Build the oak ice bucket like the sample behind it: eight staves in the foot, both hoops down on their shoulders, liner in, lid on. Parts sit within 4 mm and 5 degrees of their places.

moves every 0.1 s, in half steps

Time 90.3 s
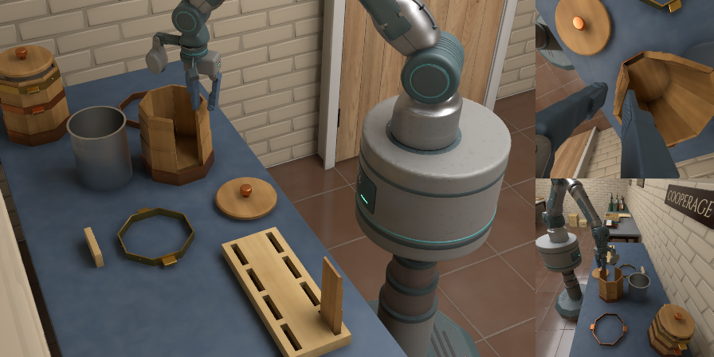C539 R455759645500600502404499529027e523631621

R528450446500496500500
R543470414500492500500
R557488392500488500500
R560496385500484500500
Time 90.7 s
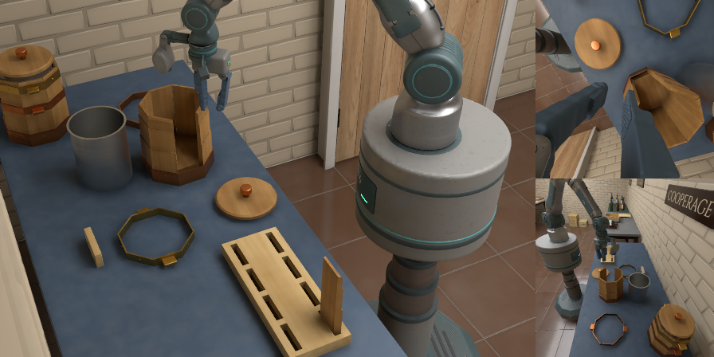C539 R462752629499600502403499524027e532622612

R562498382500480498500
R564498383498480498500
R564500382498480498500
R564500381498480498500
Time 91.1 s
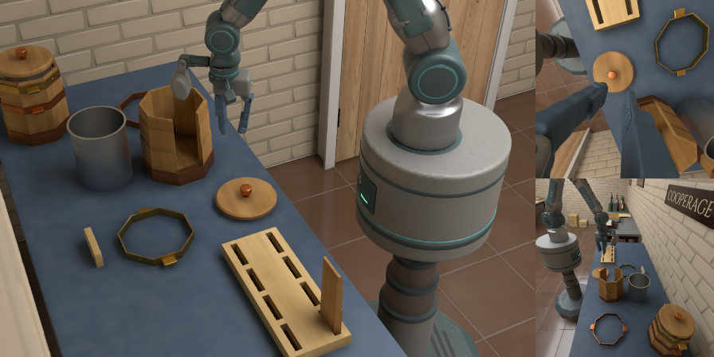C539 R473752607499600502401499511027e540617601

R562500382498480498500
R562500383498480498500
R562500383498480498500
R563498381496480500500
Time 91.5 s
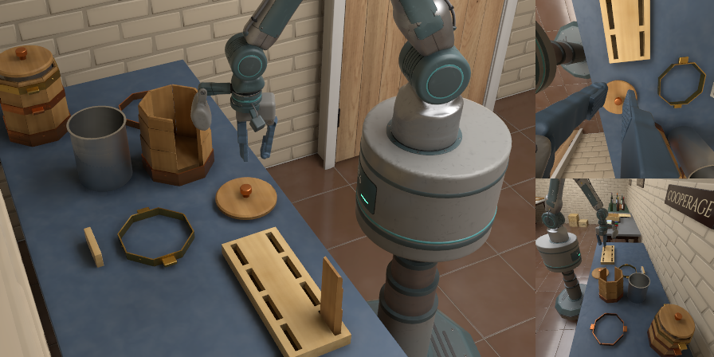C539 R486753582500600502400500497027e547614591

R563498382496480500500
R563500384498480498500
R562500383498480498500
R561500383496480499500
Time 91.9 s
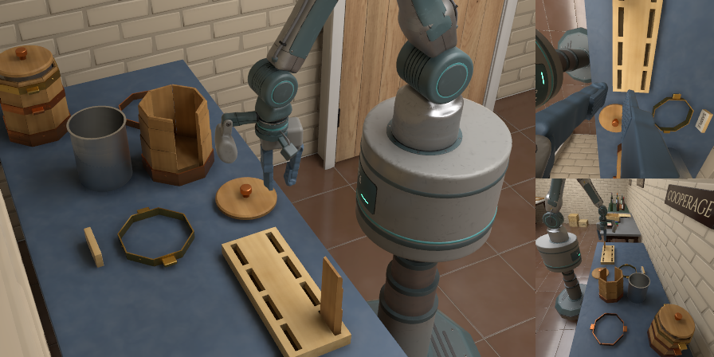C539 R501753554499600502402500480027e553613581

R562498382496478499500
R562498384497480497500
R559498384497480497500
R557500386496482499500
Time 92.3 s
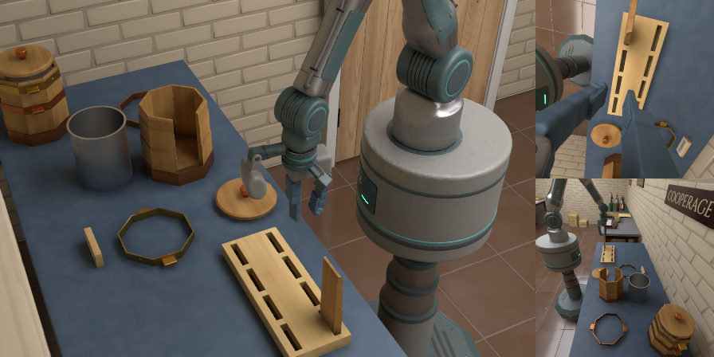C539 R513753529500600502406500465027e558614570

R553504398496486499500
R547506411496492498500
R538508429498496499500
R529510445498498499500
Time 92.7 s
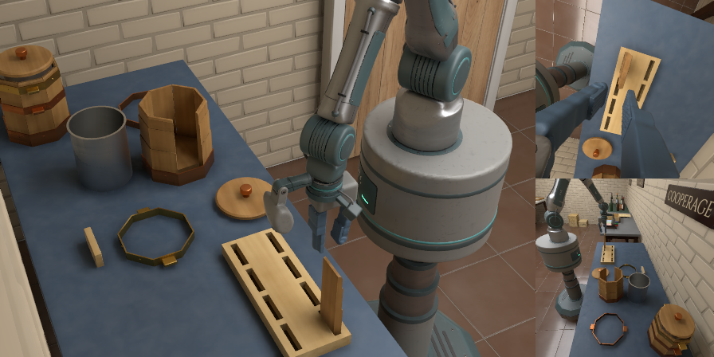C539 R523754509499600501409500459027e560617560

R519510463
R513508477
R507502490
hold
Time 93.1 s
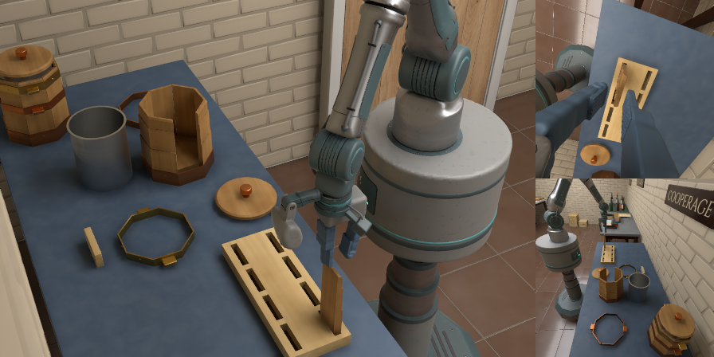C539 R526757503500600501409500458027e560619556

hold
hold
R502498501
R501500503
hold
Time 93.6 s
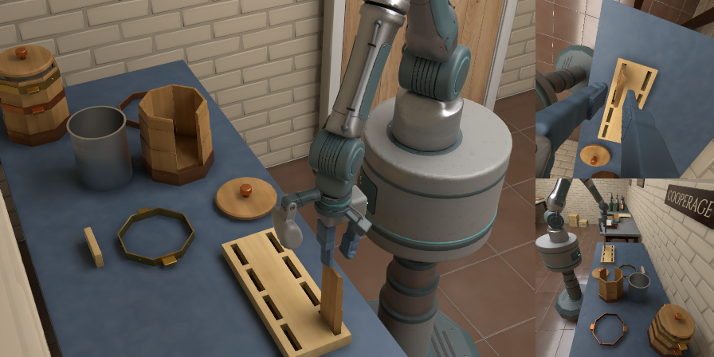C539 R526757503500600500409500458027e560619556

R500498504
hold
hold
hold
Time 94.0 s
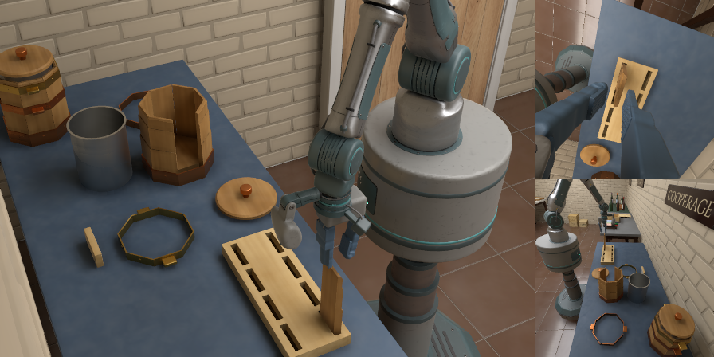C539 R526757504500600500409500458027e560619556

R501514503
R503532503
R505542504
R505540503
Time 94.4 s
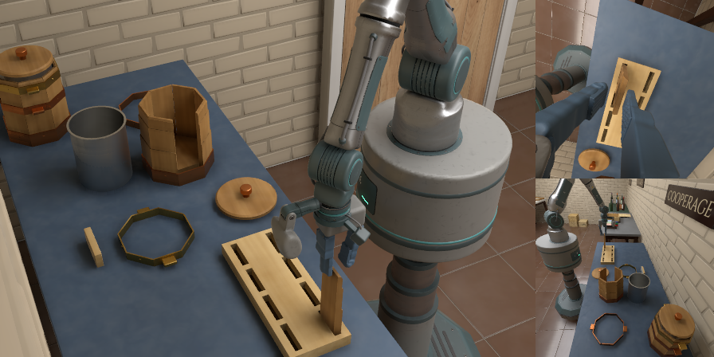C539 R526764504500600501409500458027e558622553

R505532503
R503522503
R501510503
hold
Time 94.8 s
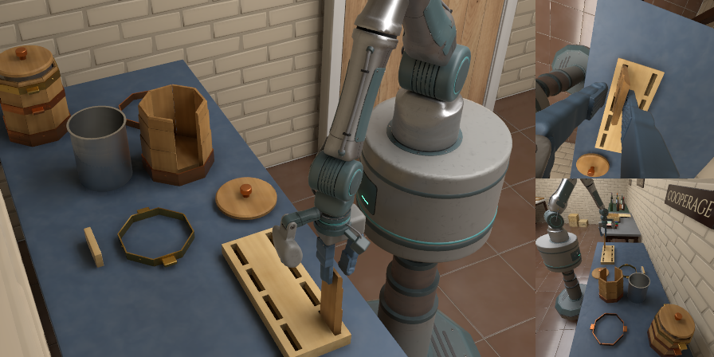C539 R526768504500600500409500458027e556624549

hold
R503496503500500500473
hold
hold
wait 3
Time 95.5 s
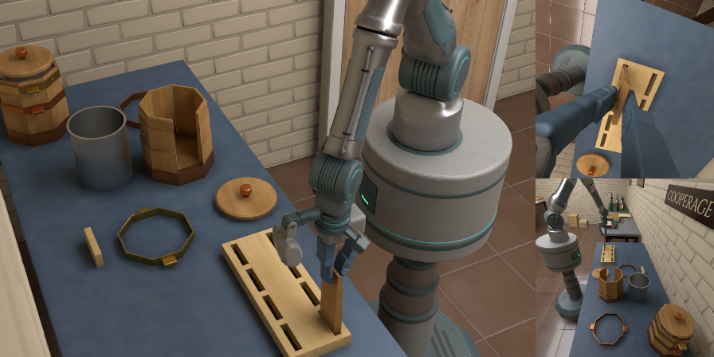C539 R526768504500600500409500458013e556624549

hold
hold
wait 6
R501476503
R500456504
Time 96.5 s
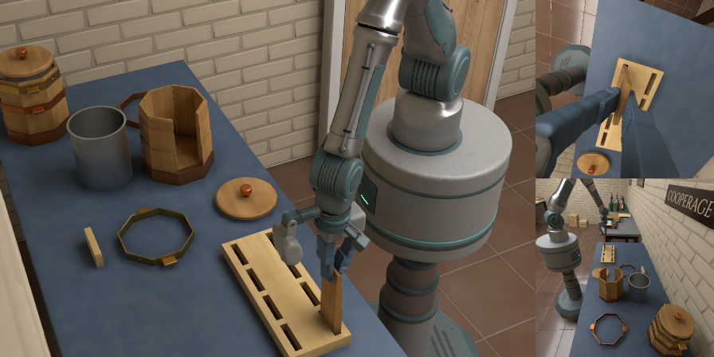C539 R526766504500600500409500458008e557624550

R497438512
R490434522500502500500
R473446549500508500500
R453468578500516500500
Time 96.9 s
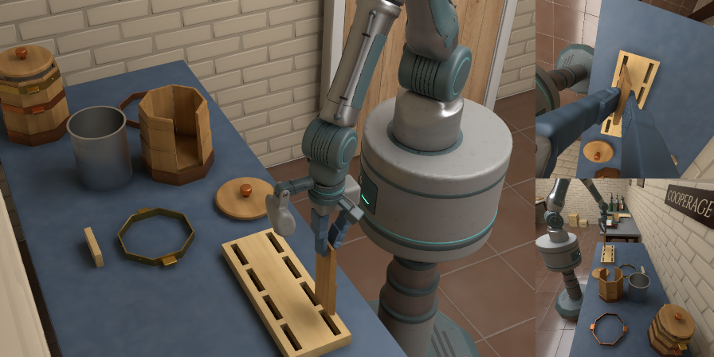C539 R522754511500600500407500462008e560617560

R441488596500528500500
R434496603502540501500
R432500606502546501500
R431500607501546502500
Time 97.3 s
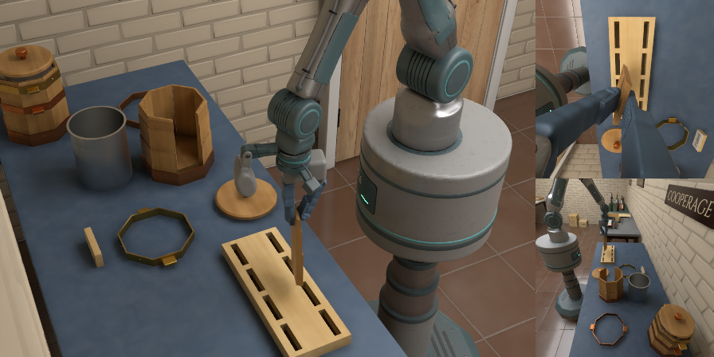C539 R508754533501600499400501490008e555615571

R430500605502546502500
R429500604504548502500
R428500606504548502500
R430500607502546502500
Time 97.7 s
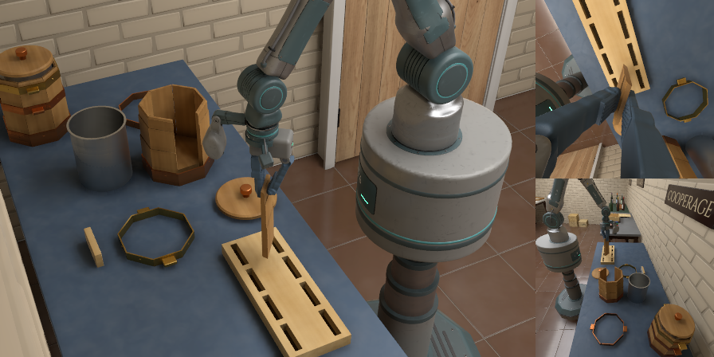C539 R493754555500600500403500525008e549615580

R432500606502546502500
R431498607502548501500
R432498608503548501500
R433500609503548501500
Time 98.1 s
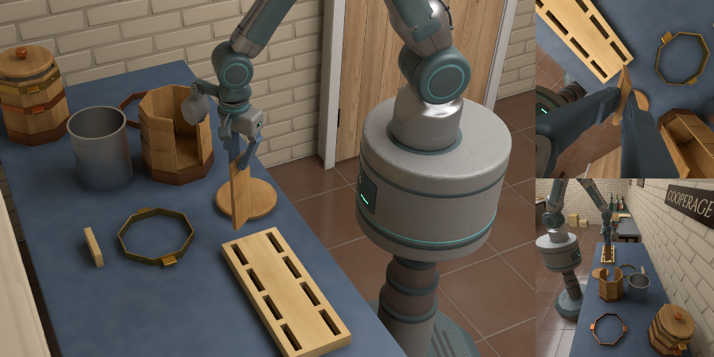C539 R478754578501600500417501556008e541617589

R435500609504546502500
R436500609502546503500
R436500609501546502500
R437500609501544501500
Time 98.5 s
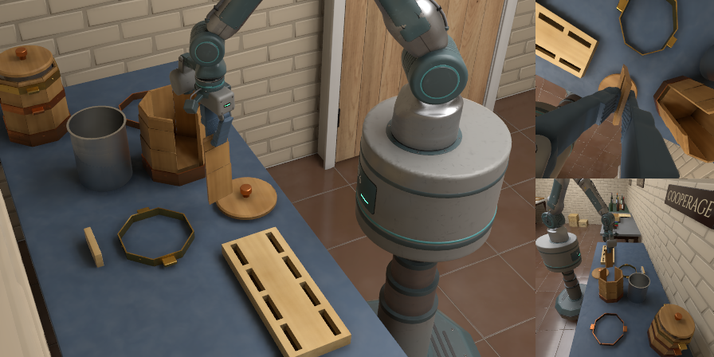C539 R465755601501600500440500580008e533621599

R438500607503534503500
R442502601503522502500
R449504591502512501500
R454504580
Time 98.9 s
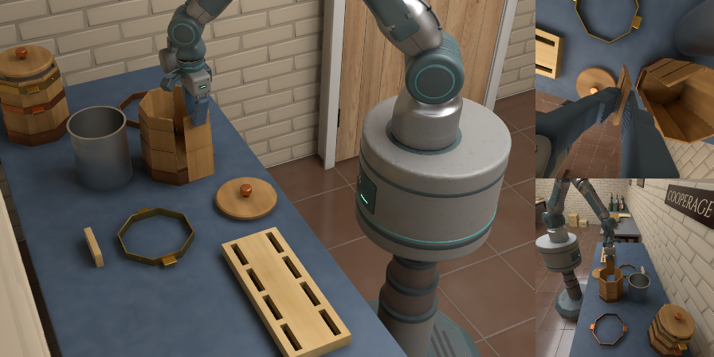C539 R453756622500600501453500588008e525627609

R465504565
R473504549
R482502533
R489500521
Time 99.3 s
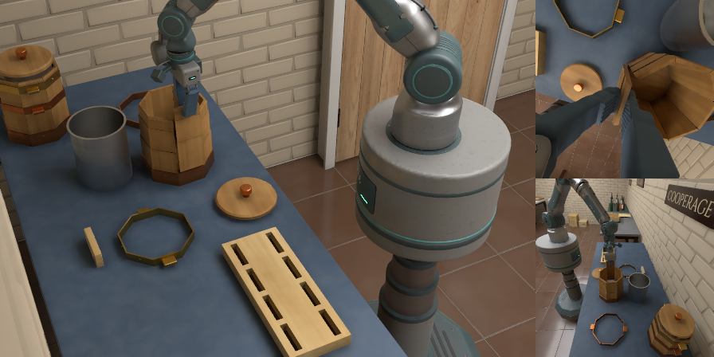C539 R447757632500600501453499588008e521631615

hold
hold
hold
R503496499
hold
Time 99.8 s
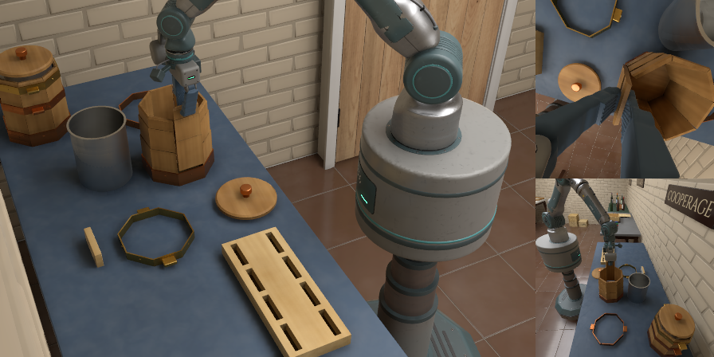C539 R447757633500600501453499588008e520632615

R501496498
R502496496
hold
hold
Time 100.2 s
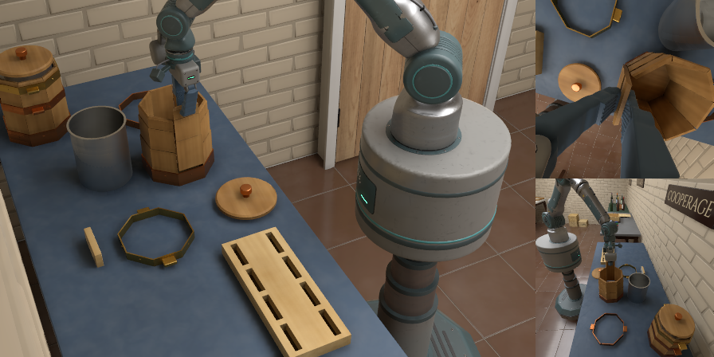C539 R447757632500600501453499588008e520632615

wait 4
R500500504
R497502510
R497506510
R499508506
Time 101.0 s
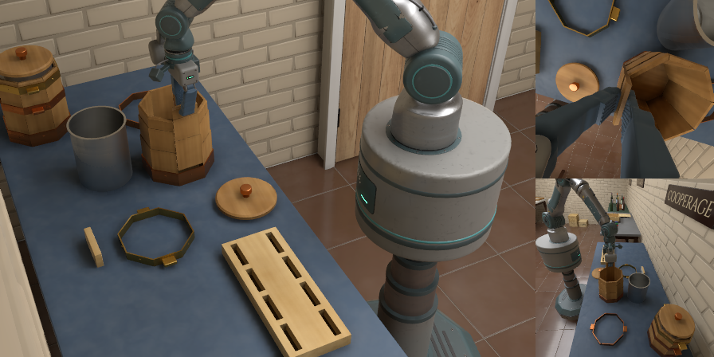C539 R446758634500600501453499588008e519633616

R502508501
R503506499
R504506497
R504510497
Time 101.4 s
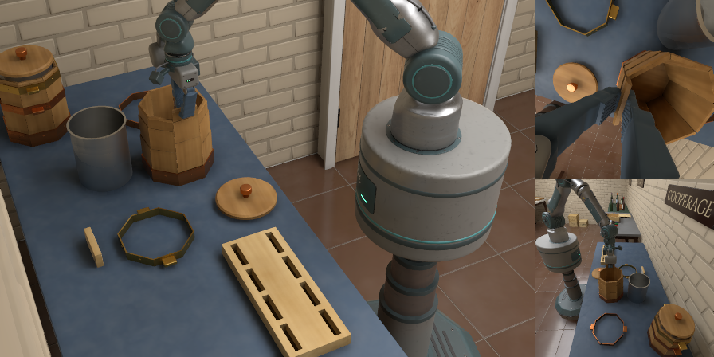C539 R446761635500600501453499588008e518634616

R502518496
R501528498
R501528498
R503522499
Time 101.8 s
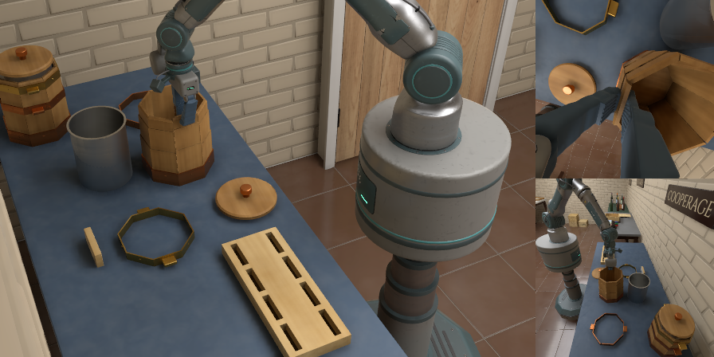C539 R446766634500600501453499588008e516637617

R503510499
hold
hold
R501500498500498500519
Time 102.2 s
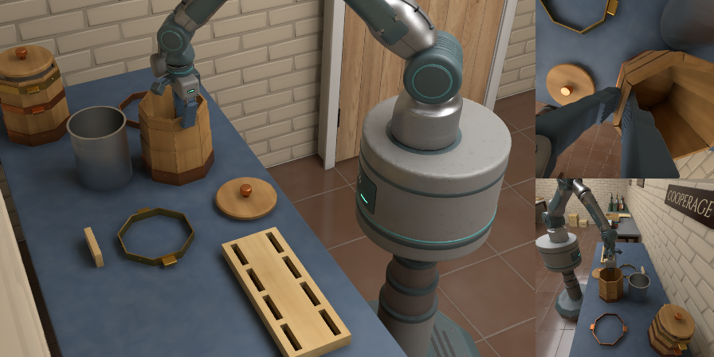C539 R446768635500600501453499588008e515638617

hold
hold
hold
hold
hold
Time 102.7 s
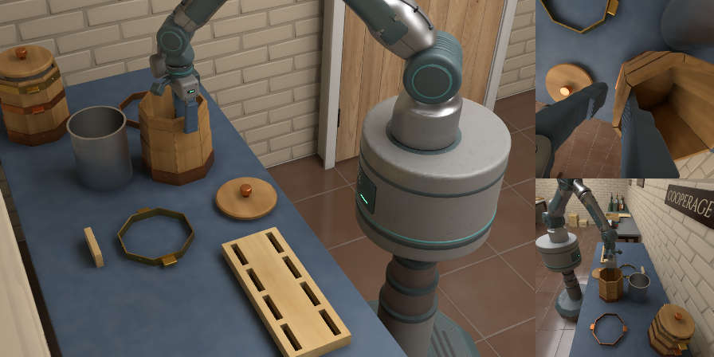C539 R446768635500600501452499588027e515638617

R503496499
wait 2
R503482499
R503464499
R503442499
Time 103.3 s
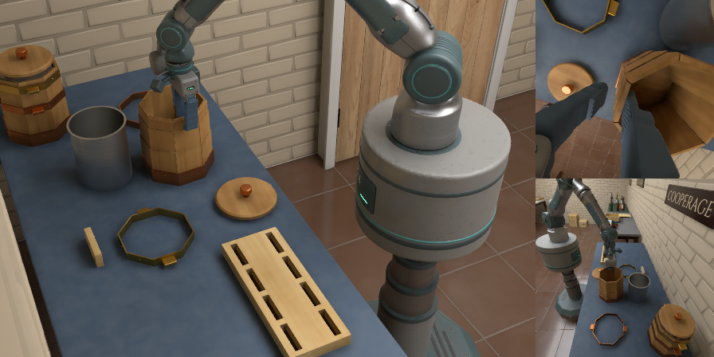C539 R446765635500600501452499588027e517636617

R503430499
R500426500
R500432500498500499500
R503444499
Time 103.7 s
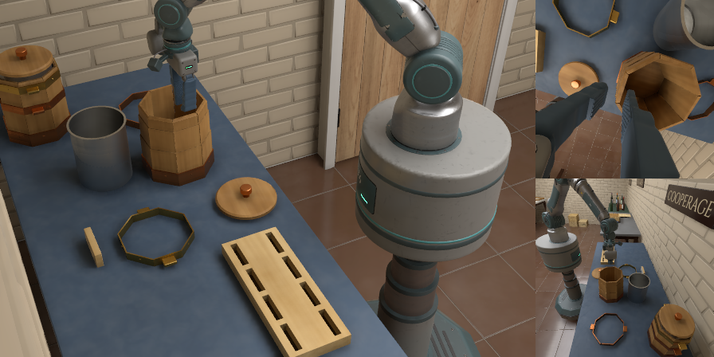C539 R446750635500600501452499588027e523630616

R503456499
R503468499
R501478498
hold
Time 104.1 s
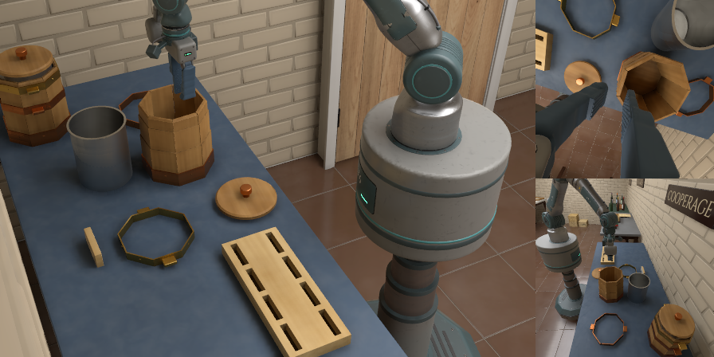C539 R446744635500600500452500588027e525628615

hold
hold
B501496500
B504485500
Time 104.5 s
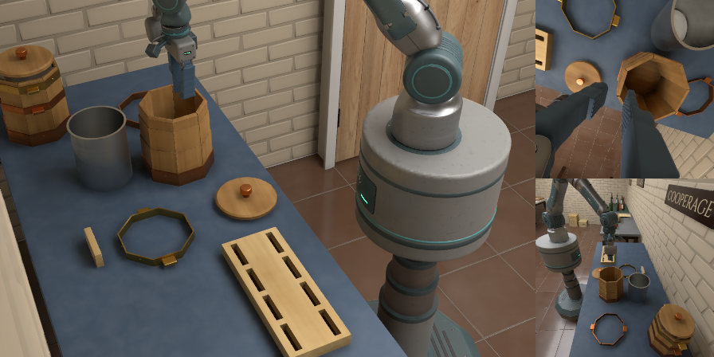C539 R445743635500600500452500588027e525628616

B508473500
B509468500
B507475500
hold
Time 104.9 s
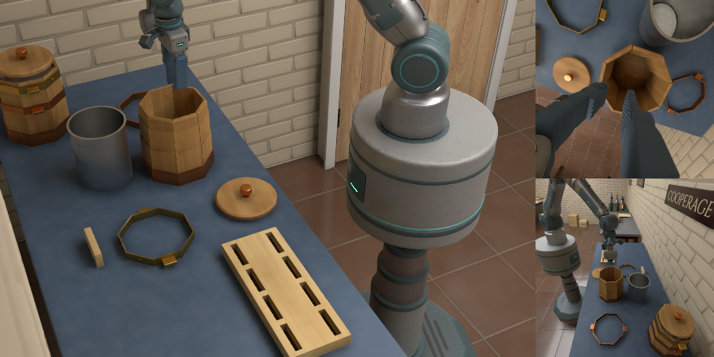C539 R440744647500600500452500588027e520628627

R508492490
hold
hold
hold
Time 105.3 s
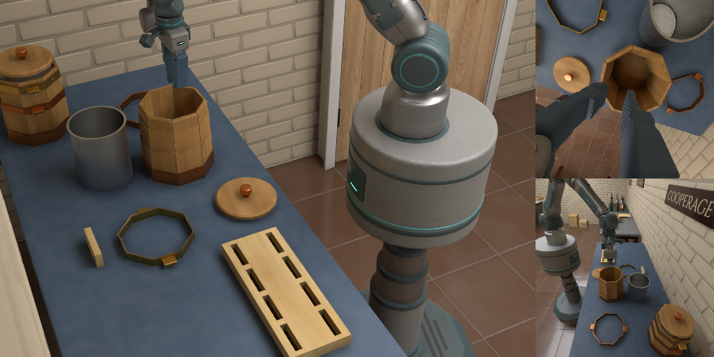C539 R441743646500600501452499588027e520628627

hold
hold
hold
R499502518500488500493
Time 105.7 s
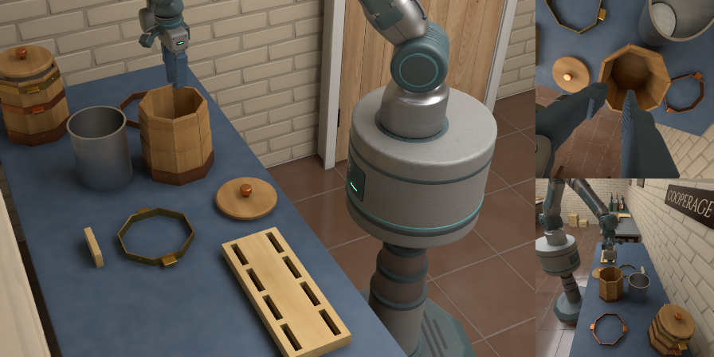C539 R440743647500600500452500588027e520628627

R496506537500474500500
R496508546500454500500
R498506542500438500500
R496504539500430500500
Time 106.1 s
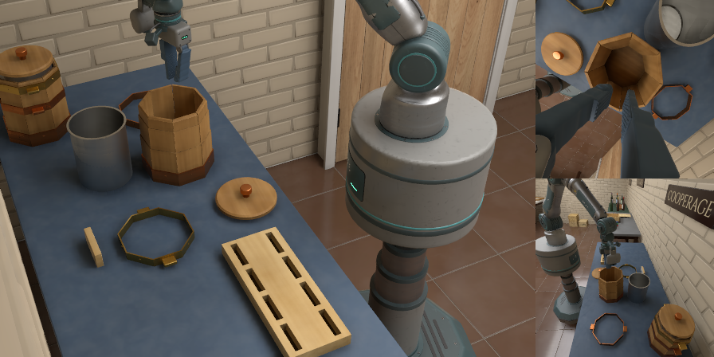C539 R439745655500600500427500568020e518630631

R496504537500428500500
R497506537500428500500
R497506538501428502500
R496504536501426502500
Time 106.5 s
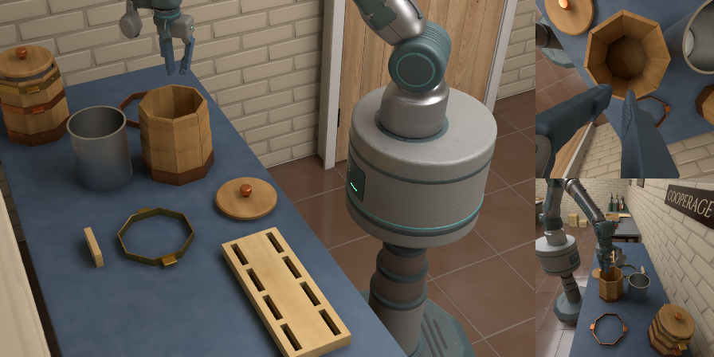C539 R438747664500600500402500522020e516633635

R497504535500426500500
R497504536500428500500
R496504538500428500500
R497506536502428500500
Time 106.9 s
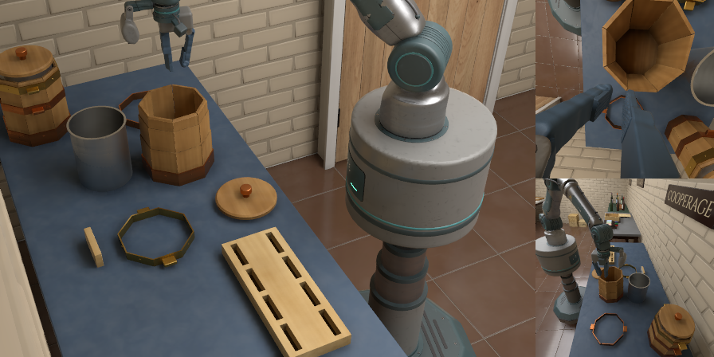C539 R437748672500600500405500468020e514637640

R498506537502428501500
R497504537500428500500
R497504537500428500500
R495506536500428500500
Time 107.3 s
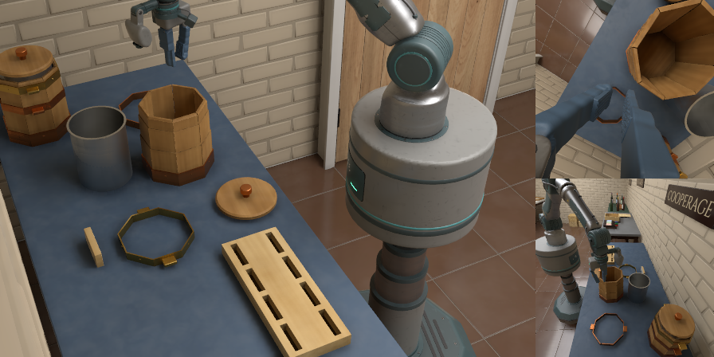C539 R436750680500600500435500424020e513640644

R497508534500428500500
R497508535501428502500
R497508535501428502500
R498510534500428500500
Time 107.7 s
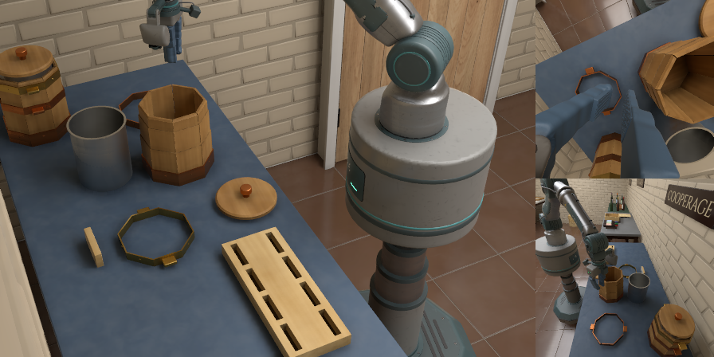C539 R434752688500600500482500402020e511644648

R498512535500428500500
R497514534500428500500
R497516532502428500500
R497520530502428500500
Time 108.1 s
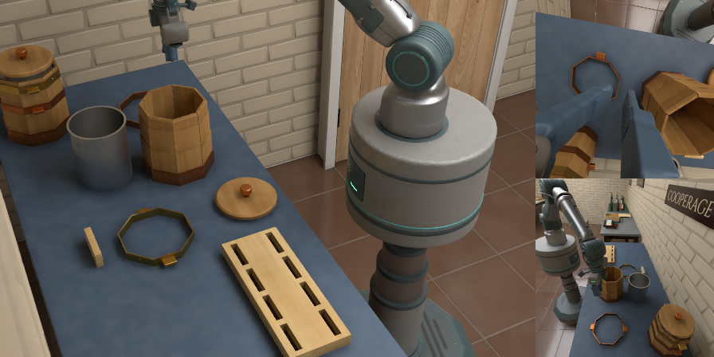C539 R433756696500600500535500406020e509650653

R498520529502426501500
R499524527500426500500
R498528526500430500500
R499544524500442500500
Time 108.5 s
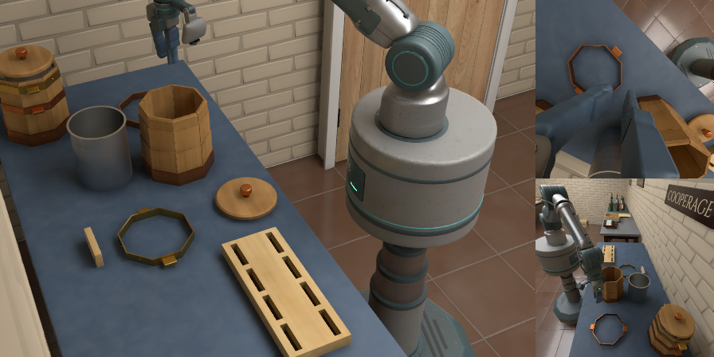C539 R433762702500600500578499437020e507656657

R497558522501456502500
R499576510501476502500
R501586497
R502590490
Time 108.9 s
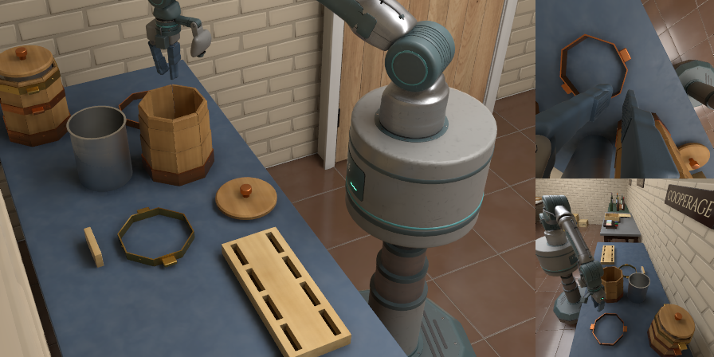C539 R432778705500600500589500455020e503666660

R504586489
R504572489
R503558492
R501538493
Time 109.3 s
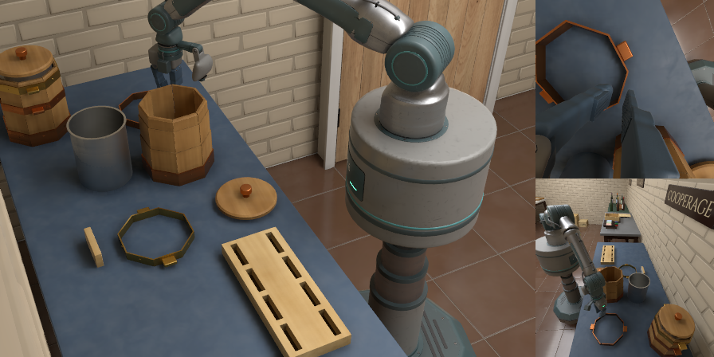C539 R432794703500600500589500455020e500675661

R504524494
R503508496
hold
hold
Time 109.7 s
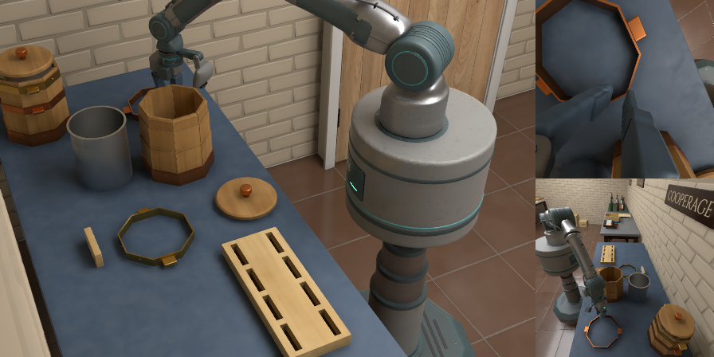C539 R432798702500600500589500455020e499677662

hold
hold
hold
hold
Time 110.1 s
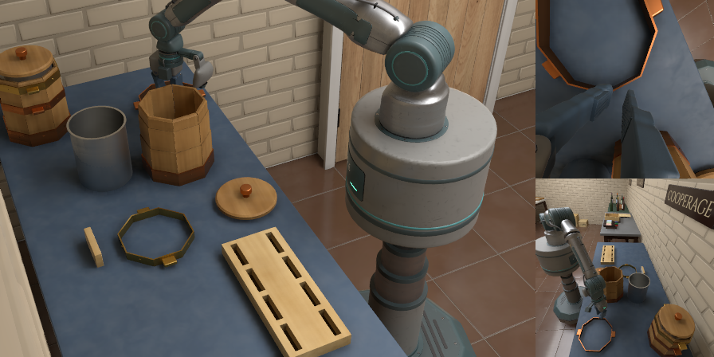C539 R432798702500600500589500455020e499677662

hold
R517494512
R530490525500498500500
R544488538
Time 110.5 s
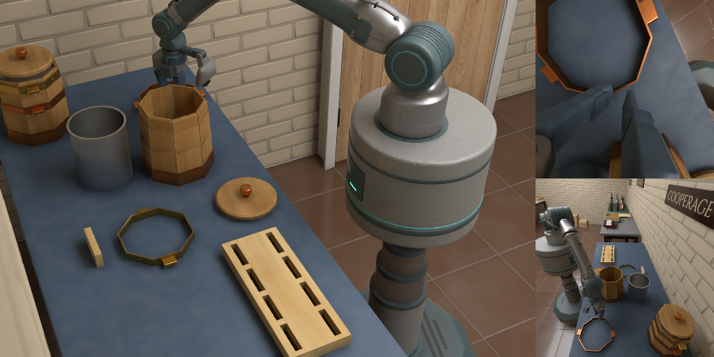C539 R435797705500600500589500455020e501676663

R548488543
R546494540
R538498532
R528504520
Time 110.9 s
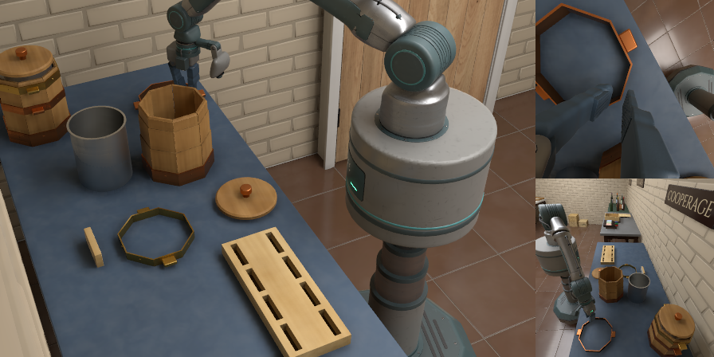C539 R444797714500600500590500455020e505673668

R518506514
hold
hold
hold
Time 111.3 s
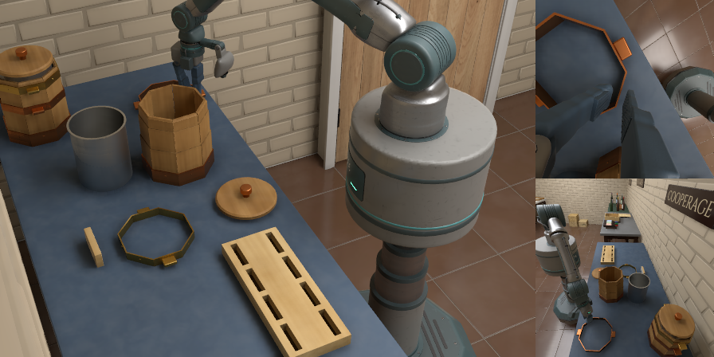C539 R446798715500600500590500455020e506673669

hold
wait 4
R502510499
R502524499
R500534500
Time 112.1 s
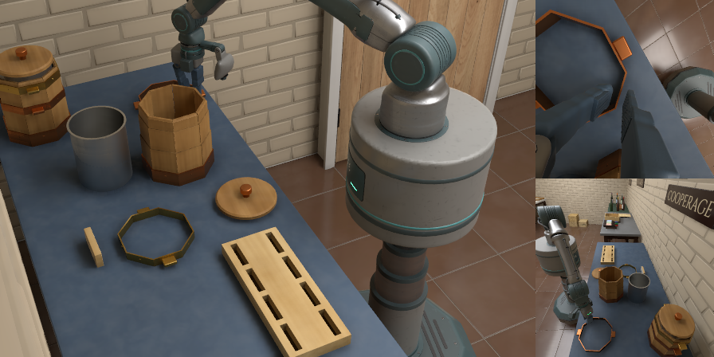C539 R446800715500600500590500455020e505675670

R497534499
R497534499
R496530502
R498524501
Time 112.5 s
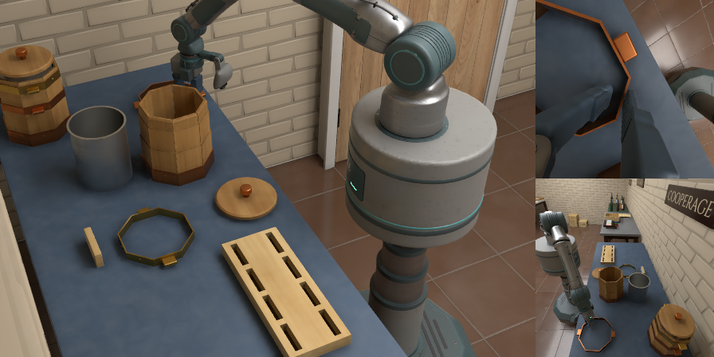C539 R445809716500600500590500455020e504682671

R500514500
hold
hold
R504500498501500502480
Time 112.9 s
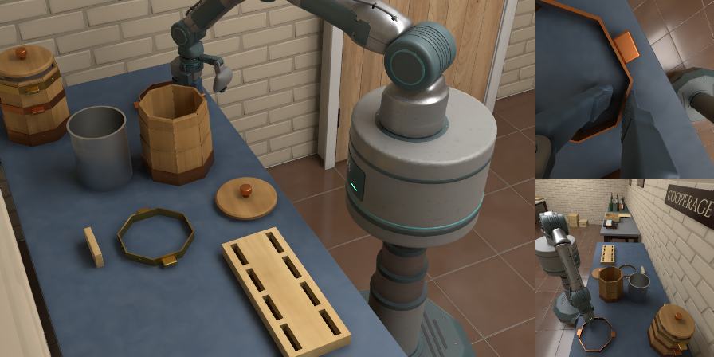C539 R445811716500600500590500455020e503684671

hold
R504500498500500500500
hold
hold
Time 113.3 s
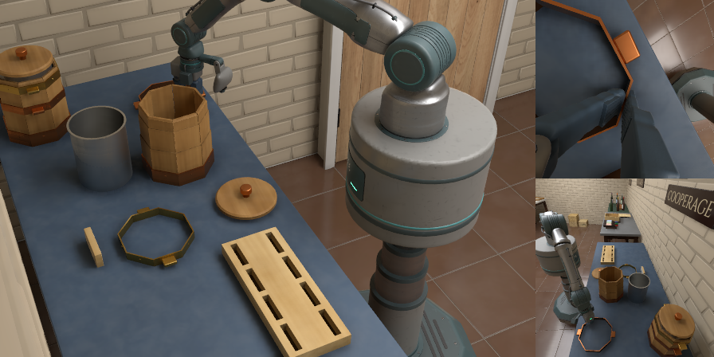C539 R445811716500600500590500455002e503684671

hold
R504480498
R503460496
R499426498
R500402496501498502500
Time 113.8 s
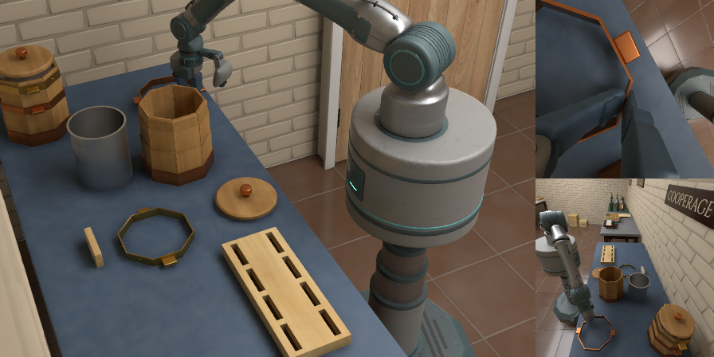C539 R445804716500600500589500455002e505678670

R501384493501492502500
R502378486501486502500
R499378478501480502500
R496380471500478500500
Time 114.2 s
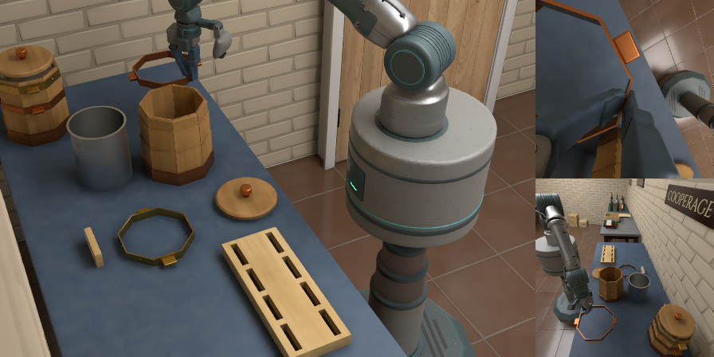C539 R444779713500600500593500464002e509661665

R496392461500478500500
R495406451500480500500
R494422433500482500500
R493434421500480502500
